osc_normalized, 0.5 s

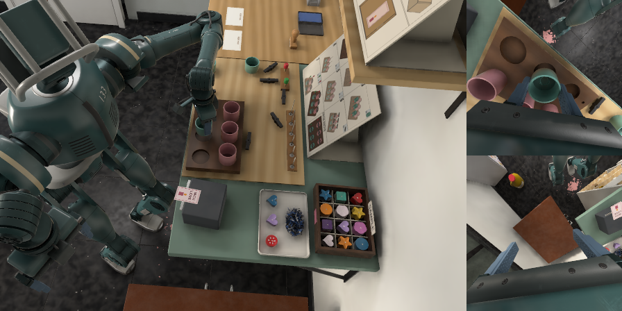R 357 -323 316, 0 0 -100, 0 100 0, 110. L 323 242 91, 0 1 -100, -77 64 0, 55. Base. Camera 719 -362 1031, -23 49 -84, 88 48 4

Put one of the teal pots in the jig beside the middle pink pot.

[0.000, 0.000, 0.000, 0.000, 0.000, 0.000, -1.00, -0.008, -0.005, -0.081, 0.000, 0.000, 0.000, 0.10, 0.000, 0.000, 0.000]
